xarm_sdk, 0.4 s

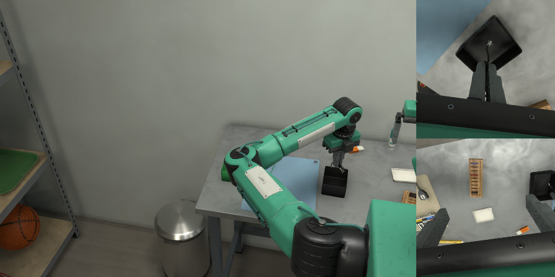R 547 2 311, 0 0 -100, 0 100 0, 110. L 640 200 119, 0 1 -100, 58 -82 -1, 3. Camera -522 286 1093, 76 24 -61, 26 -96 -6
right.set_servo_cartesian([547.1, 2.2, 310.9, -179.9, -0.1, 180.0])
right.set_gripper_position(850)
left.set_servo_cartesian([640.2, 200.2, 119.2, -179.5, -0.4, 35.4])
left.set_gripper_position(22)

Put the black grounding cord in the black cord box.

right.set_servo_cartesian([547.2, 2.1, 310.8, -179.9, -0.1, 180.0])
left.set_servo_cartesian([640.9, 200.3, 68.4, -179.8, -0.8, 34.4])
left.set_gripper_position(0)
